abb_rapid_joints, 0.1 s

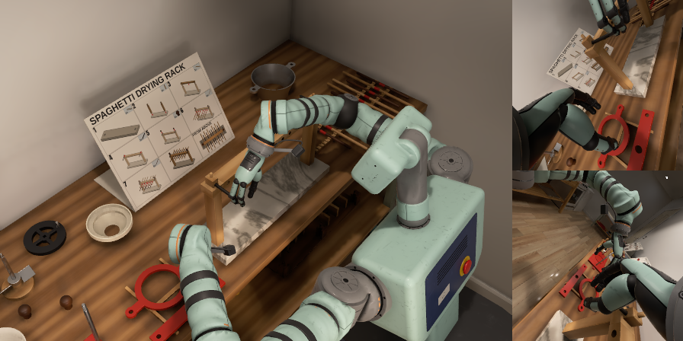R joints 107 25 -47 91 120 -87 25, 434 149 257, 0 10 -99, 0 99 10, 20, tips 12 23 105, 18 56 106, 4 56 106. L joints 107 118 -78 127 129 -66 22, 438 328 205, 0 0 -100, -86 50 0, 56, tips 12 -5 104, 18 -74 105, 4 -74 106. Torso joints 144. Base. Camera -151 799 1250, 45 -53 -72, -76 -65 1
T_ROB_R: MoveAbsJ [107.0,25.4,-47.4,90.8,119.8,-87.3,25.3], vmax, fine, tool0;
T_ROB_R: g_MoveTo 20.5;
T_ROB_R: Set_thumb [12.2,23.0,104.7];
T_ROB_R: Set_index [17.9,55.9,105.9];
T_ROB_R: Set_middle [3.6,56.1,105.8];
T_ROB_L: MoveAbsJ [107.4,118.1,-77.7,127.1,128.9,-66.2,21.9], vmax, fine, tool0;
T_ROB_L: g_MoveTo 56.1;
T_ROB_L: Set_thumb [12.3,-5.0,104.4];
T_ROB_L: Set_index [18.2,-73.8,105.5];
T_ROB_L: Set_middle [3.6,-73.6,105.5];
Set_torso [143.9];
Set_base [0.0,0.0,0.0];

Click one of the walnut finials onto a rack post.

T_ROB_R: MoveAbsJ [107.4,25.0,-47.2,89.2,120.3,-87.7,24.3], vmax, fine, tool0;
T_ROB_R: g_MoveTo 20.6;
T_ROB_R: Set_thumb [12.3,22.9,104.7];
T_ROB_R: Set_index [18.0,55.9,105.9];
T_ROB_L: Set_thumb [12.4,-5.2,104.4];
T_ROB_L: Set_index [18.1,-73.6,105.5];
T_ROB_L: Set_middle [3.4,-74.2,105.4];
